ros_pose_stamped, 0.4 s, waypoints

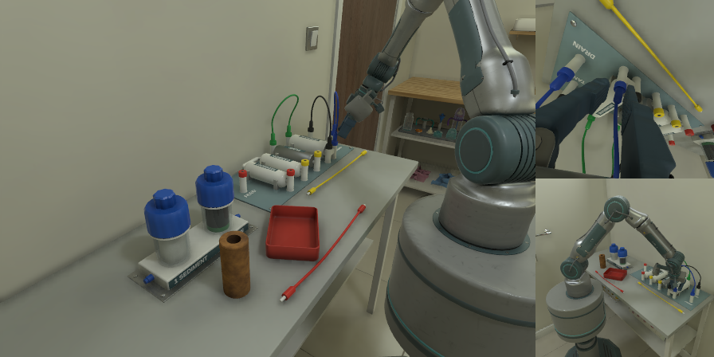R 596 -164 105, 27 31 -91, -72 69 1, 25. Base. Camera -206 664 508, 75 -48 -46, -54 -84 0
pose: {position: {x: 0.5957, y: -0.1637, z: 0.1045}, orientation: {x: -0.384, y: 0.899, z: 0.090, w: 0.190}}
gripper: {position: 0.0252}
base: {forward: 0.0000, left: 0.0000, turn_left: 0.000}

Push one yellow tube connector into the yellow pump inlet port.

pose: {position: {x: 0.5819, y: -0.1894, z: 0.1077}, orientation: {x: -0.470, y: 0.873, z: -0.007, w: 0.129}}
gripper: {position: 0.0492}
base: {forward: 0.0001, left: -0.0001, turn_left: 0.000}
